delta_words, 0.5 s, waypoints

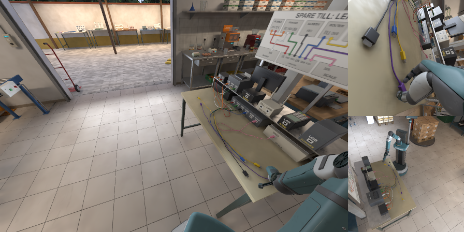R 587 751 262, 42 90 -12, 30 -1 96, 15, tips 15 26 124, 16 68 125, 6 43 74. Base. Head 32 42. Camera 766, 0 67 74, 100 0 0

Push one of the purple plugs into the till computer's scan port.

R right 6 tipaway 1 cw 5 tipleft 5 open 1t500500500i500500500m500500500 B500500501
